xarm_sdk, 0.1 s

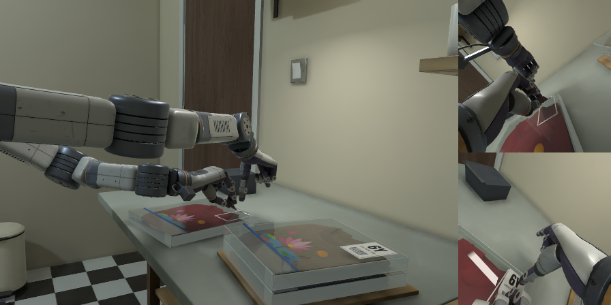R 799 -9 884, 13 11 -99, 93 33 16, 72, tips 15 -13 123, 15 106 124, 6 43 74, -10 40 66, -22 39 60. L 704 -33 870, 67 13 -74, -74 -5 -68, 0, tips 16 -39 124, 24 -52 125, 6 -52 125, -10 -42 60, -22 -40 54. Base. Camera 245 -830 1118, 49 86 -13, 87 -49 3
right.set_servo_cartesian([799.4, -9.2, 884.2, 170.9, -3.7, 109.9])
right.set_gripper_position(641)
right.move_thumb(14.6, -12.8, 122.8)
right.move_index(15.1, 105.8, 123.6)
right.move_middle(6.2, 43.4, 74.3)
right.move_ring(-10.3, 40.3, 66.3)
right.move_little(-21.5, 39.0, 60.2)
left.set_servo_cartesian([703.7, -33.5, 870.4, -137.4, 3.5, -83.0])
left.set_gripper_position(0)
left.move_thumb(16.0, -39.2, 123.7)
left.move_index(23.9, -51.5, 125.3)
left.move_middle(6.0, -52.0, 124.6)
left.move_ring(-10.1, -41.5, 59.9)
left.move_little(-21.7, -40.3, 54.4)
base.move(0.0, 0.0, 0.0)

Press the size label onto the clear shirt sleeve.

right.set_servo_cartesian([796.2, -6.2, 872.2, 170.8, -4.2, 109.9])
right.set_gripper_position(644)
right.move_thumb(14.5, -12.8, 122.9)
right.move_index(15.2, 105.9, 123.5)
right.move_middle(6.0, 43.2, 75.0)
right.move_ring(-10.3, 40.2, 66.9)
right.move_little(-20.9, 38.8, 60.1)
left.set_servo_cartesian([700.7, -34.8, 862.9, -146.5, 3.5, -83.6])
left.move_thumb(16.9, -41.5, 123.0)
left.move_index(23.4, -49.6, 124.6)
left.move_middle(5.9, -50.9, 124.6)
left.move_ring(-10.3, -41.4, 59.2)
left.move_little(-21.4, -40.3, 54.6)
base.move(0.0, 0.2, 0.0)
